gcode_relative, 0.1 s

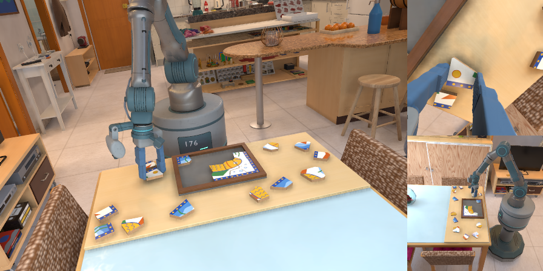R 463 -211 785, 8 -16 -98, 42 -89 18, 52. Base. Camera 1309 -118 1295, -89 12 -43, 19 98 -11

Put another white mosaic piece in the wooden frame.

G91 G1 X1.1 Y0.6 Z8.3 A0.1 B0.0 C1.0 S47.0
